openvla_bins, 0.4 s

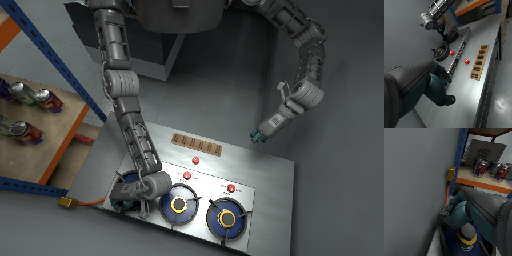R -255 286 687, -23 72 66, -94 -33 2, 0, tips 14 39 123, 23 53 125, 5 53 125, -10 43 56. L 269 26 749, 3 43 90, 81 -54 23, 36, tips 15 -22 124, 24 -72 126, 7 -72 126, -10 -40 66. Base. Camera 917, 4 -41 -91

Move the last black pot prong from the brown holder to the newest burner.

128 129 130 128 128 128 0 128 128 128 128 128 128 128 128 128 128 128 128 128 128 128 128 128 128 94 128 128 128 128 128 128 128 128 128 128 128 128 128 128 128
